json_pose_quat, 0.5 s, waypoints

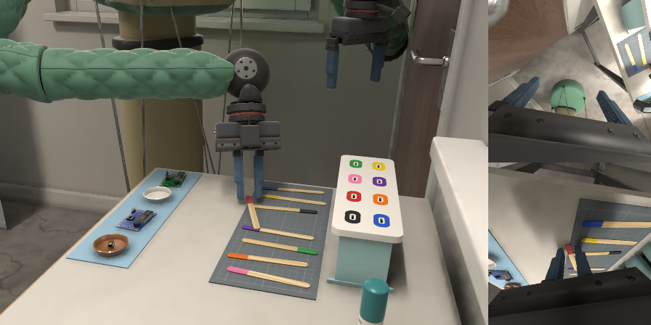R 699 -170 16, 38 -18 -91, 42 91 0, 20. L 629 121 171, 0 0 -100, 0 -100 0, 110. Camera 1313 -558 382, -78 48 -39, 52 86 1
{"right": {"position": [0.699, -0.170, 0.016], "rotation": [0.211, 0.208, 0.954, -0.046], "gripper": 0.020}, "left": {"position": [0.629, 0.121, 0.171], "rotation": [0.001, -1.000, 0.000, 0.001], "gripper": 0.110}}

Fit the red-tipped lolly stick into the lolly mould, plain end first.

{"right": {"position": [0.699, -0.170, 0.015], "gripper": 0.006}}
